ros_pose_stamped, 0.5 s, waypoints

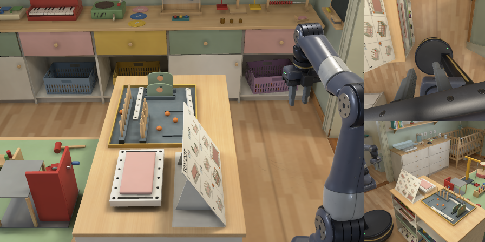R 152 -367 452, 0 0 -100, -95 -31 0, 34. Base. Camera 385 809 1196, 10 -81 -58, -99 -10 -2
pose: {position: {x: 0.1515, y: -0.3673, z: 0.4524}, orientation: {x: 0.809, y: -0.588, z: 0.000, w: 0.001}}
gripper: {position: 0.0338}
base: {forward: 0.0000, left: 0.0000, turn_left: 0.000}

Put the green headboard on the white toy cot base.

pose: {position: {x: 0.1517, y: -0.3678, z: 0.4522}, orientation: {x: 0.809, y: -0.588, z: 0.000, w: 0.001}}
base: {forward: -0.0480, left: -0.0530, turn_left: 0.102}
